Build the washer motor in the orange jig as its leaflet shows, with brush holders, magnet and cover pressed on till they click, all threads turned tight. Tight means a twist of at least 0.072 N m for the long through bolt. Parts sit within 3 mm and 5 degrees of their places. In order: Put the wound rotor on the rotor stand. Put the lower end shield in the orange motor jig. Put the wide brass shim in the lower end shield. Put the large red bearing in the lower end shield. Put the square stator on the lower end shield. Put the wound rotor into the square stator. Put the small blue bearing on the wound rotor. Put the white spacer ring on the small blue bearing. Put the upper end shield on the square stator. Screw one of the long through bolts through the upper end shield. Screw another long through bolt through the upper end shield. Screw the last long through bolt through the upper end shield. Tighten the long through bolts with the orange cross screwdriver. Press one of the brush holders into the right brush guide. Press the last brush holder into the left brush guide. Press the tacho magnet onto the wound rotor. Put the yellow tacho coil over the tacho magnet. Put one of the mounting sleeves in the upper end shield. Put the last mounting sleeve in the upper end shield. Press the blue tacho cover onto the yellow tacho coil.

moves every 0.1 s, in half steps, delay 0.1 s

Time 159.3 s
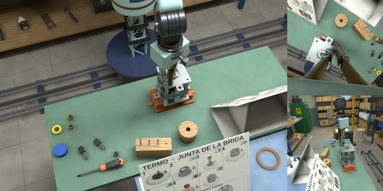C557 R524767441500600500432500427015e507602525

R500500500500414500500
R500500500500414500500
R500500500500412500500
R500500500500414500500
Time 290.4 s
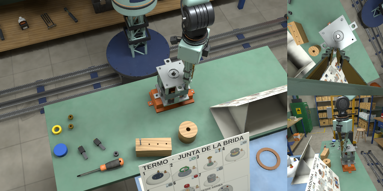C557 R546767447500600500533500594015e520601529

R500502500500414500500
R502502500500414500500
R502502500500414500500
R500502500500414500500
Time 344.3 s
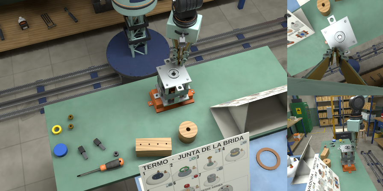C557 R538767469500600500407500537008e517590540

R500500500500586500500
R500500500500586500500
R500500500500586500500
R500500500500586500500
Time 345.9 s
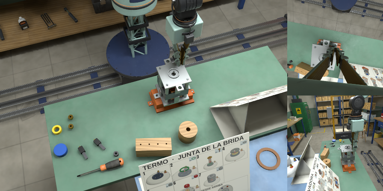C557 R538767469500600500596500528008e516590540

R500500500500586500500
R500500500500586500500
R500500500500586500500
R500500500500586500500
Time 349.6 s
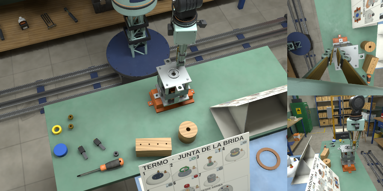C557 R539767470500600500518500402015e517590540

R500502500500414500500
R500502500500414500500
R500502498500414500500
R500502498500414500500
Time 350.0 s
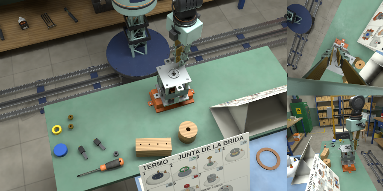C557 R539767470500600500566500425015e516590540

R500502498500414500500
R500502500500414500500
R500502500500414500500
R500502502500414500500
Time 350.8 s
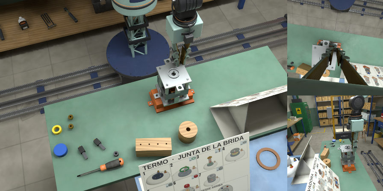C557 R538767469500600500592500539015e516590540

R502502500500414500500
R500502500500414500500
R500502500500414500500
R500502500500414500500
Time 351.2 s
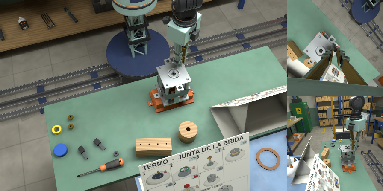C557 R538767470500600500552500585015e516590540

R502502498500414500500
R502502500500414500500
R500502500500414500500
R500502500500414500500
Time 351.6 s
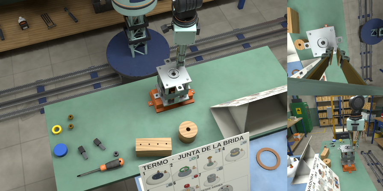C557 R538767469500600500493500600015e516590540

R500502500500414500500
R502502500500414500500
R500502502500414500500
R500502500500414500500
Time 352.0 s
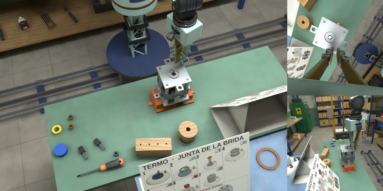C557 R539767469500600500436500577015e516590540

R500502500500414500500
R500502500500414500500
R500502502500414500500
R500502502500422500500
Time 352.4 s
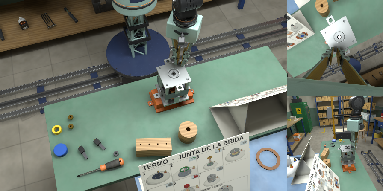C557 R538767469500600500403500526015e517590540

R500502500500452500500
hold
R500502500500498500500
hold
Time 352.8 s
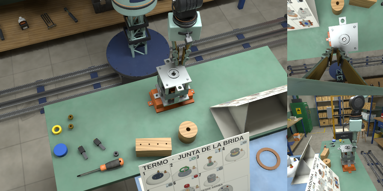C557 R539767469500600500400500496015e517590540

hold
R500502500500502500493
R500502500500502500493
R500502500500502500493
R500500500500502500491
hold
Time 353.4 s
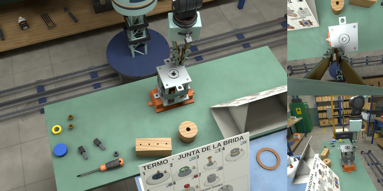C557 R538767469500600500400500497009e516590540

hold
R500500500500508500500
R500500500500538500500
R500500500500568500500
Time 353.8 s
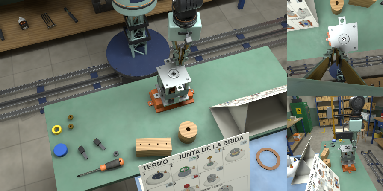C557 R538767469500600500400500499008e517590540

R500500500500584500500
R500500500500586500500
R500500500500586500500
R500500500500586500500
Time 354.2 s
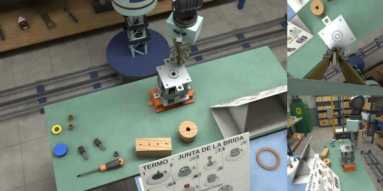C557 R538767469500600500414500551008e517590540

R500500500500586500500
R500500500500586500500
R500500500500586500500
R500500500500586500500
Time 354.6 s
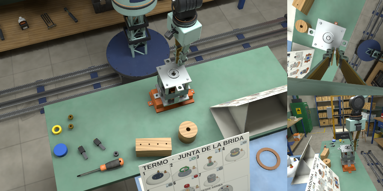C557 R538767469500600500459500591008e516590540

R500500500500586500500
R500500500500586500500
R500500500500588500500
R500500500500588500500
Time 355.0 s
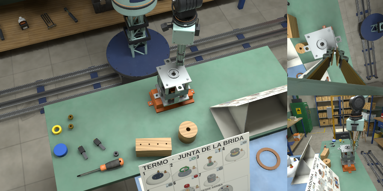C557 R538767469500600500527500596008e516590540

R500500500500586500500
R500500500500586500500
R500500500500588500500
R500500500500586500500
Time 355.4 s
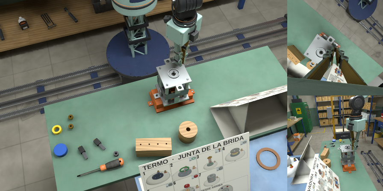C557 R538767469500600500573500568008e516590540

R500500500500586498500
R500500500500586500500
R500500500500586500500
R502500500500588500500
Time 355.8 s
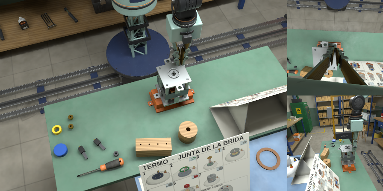C557 R538767469500600500599500513008e516590540

R500500500500588500500
R500500500502586500500
R500500500500586500500
R500500500500586500500
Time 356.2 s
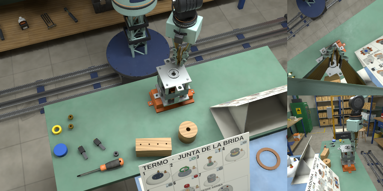C557 R538767469500600500584500446008e516590540

R500500500500586500500
R500500500500588500500
R502500500500588500500
R500500500500586500500
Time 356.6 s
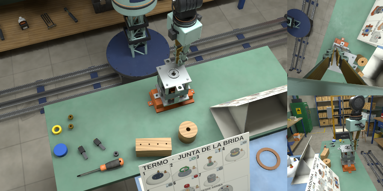C557 R538767469500600500544500410008e517590540

R500500500500586500500
R500500500500586500500
R500500500500586500500
R500500500500586500500
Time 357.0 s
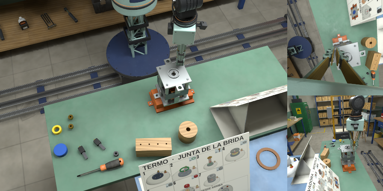C557 R538767469500600500476500403008e517590540

R500500500500586500500
R500500500500588500500
R500500500500586500500
R500500500500564500500
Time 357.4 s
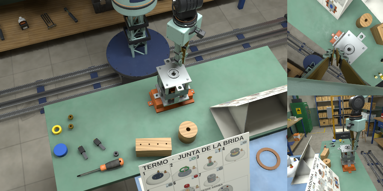C557 R538767469500600500429500429008e517590540

R500500500500532500500
hold
hold
R500500500500498500510
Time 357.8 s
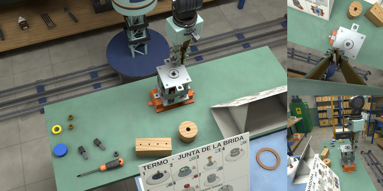C557 R538767469500600500412500453008e516590540

R500500500500500500507
R500500500500500500500
hold
hold
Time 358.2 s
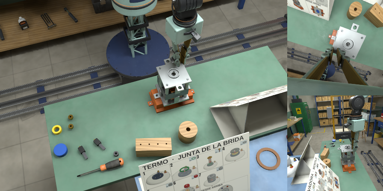C557 R538767469500600500412500453015e516590540

R500500500500478500500
R502502500500444500500
R502502500500420500500
R500502500500414500500
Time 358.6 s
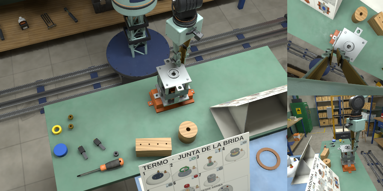C557 R538767469500600500432500427015e517590540

R500502500500414500500
R500502500500414500500
R500502500500414500500
R500502498500414500500
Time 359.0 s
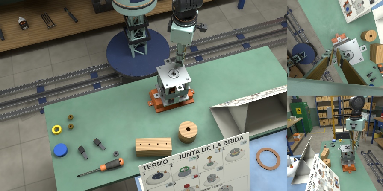C557 R539767470500600500479500402015e517590540

R498502498500414500500
R500502500500414500500
R498502500500414500500
R500502500500414500500
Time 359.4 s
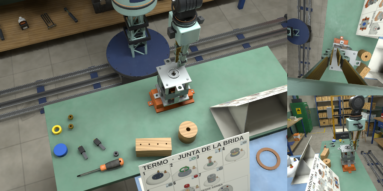C557 R538767469500600500540500408015e516590540

R500502500500414500500
R500502500500414500500
R500502500500414500500
R500502498500414500500
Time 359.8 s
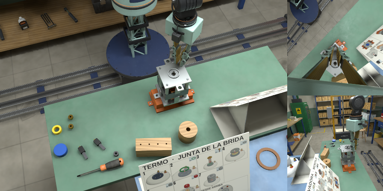C557 R538767470500600500586500449015e516590540

R500502498500414500500
R500502500500414500500
R502502500500414500500
R502502500500414500500
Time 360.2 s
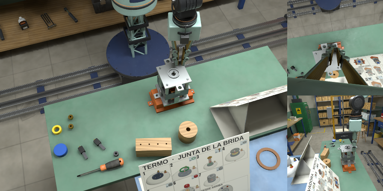C557 R538767469500600500599500516015e516590540

R500502500500414500500
R500502500500414500500
R500502500500414500500
R500502500500414500500
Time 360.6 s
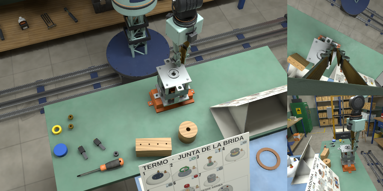C557 R539767469500600500571500571015e516590540

R500502500500414500500
R498502500500414500500
R500502500500414500500
R500502500500414500500
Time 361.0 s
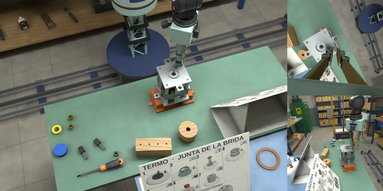C557 R538767469500600500524500597015e516590540

R500502500500414500500
R500502500500414500500
R502502500500414500500
R502502500500414500500
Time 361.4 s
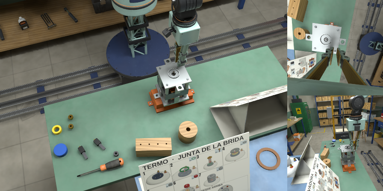C557 R538767469500600500463500593015e516590540

R500502500500414500500
R500502500500414500500
R500502502500414500500
R500502502500414500500
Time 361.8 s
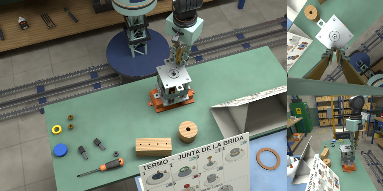C557 R539767469500600500412500547015e517590540

R500502502500414500500
R500502500500422500500
R500502498500452500500
hold
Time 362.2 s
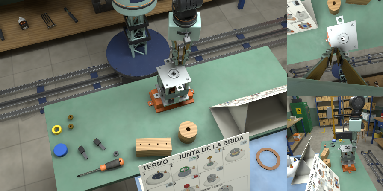C557 R539767470500600500400500500015e517590540

hold
R500502498500502500485
hold
hold
hold
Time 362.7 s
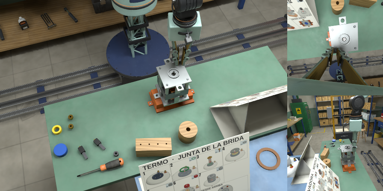C557 R538767469500600500400500497010e516590540

R500500500500500500500
hold
hold
R500500500500522500500
R500500500500556500500
